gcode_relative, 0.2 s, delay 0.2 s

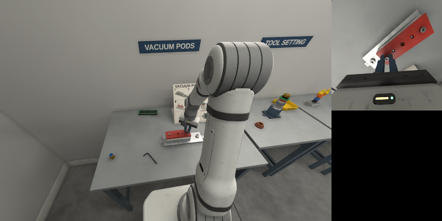R 454 -67 96, 0 0 -100, 58 81 0, 11. Base. Camera 7 138 691, 74 -11 -67, -15 -99 0

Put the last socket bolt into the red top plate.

G91 G1 X-0.1 Y-0.3 Z-3.9 A0.0 B0.0 C0.0 S0.0
